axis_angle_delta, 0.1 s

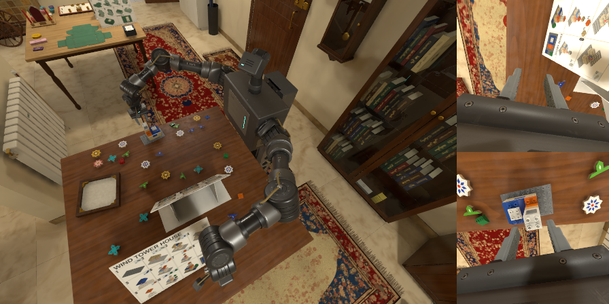R 622 -397 176, 0 -1 -100, 98 19 0, 49. L 520 601 322, 0 0 -100, -3 -100 0, 41. Base. Camera 542 629 1156, -28 -48 -83, -89 45 5

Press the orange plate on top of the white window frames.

right position: -1.1 4.3 0.8; rotation: -0.37 -0.21 0.90 5.3
left position: 0.0 0.1 0.0; rotation: -0.89 -0.44 0.10 0.1
base: 0.0 0.0 0.0
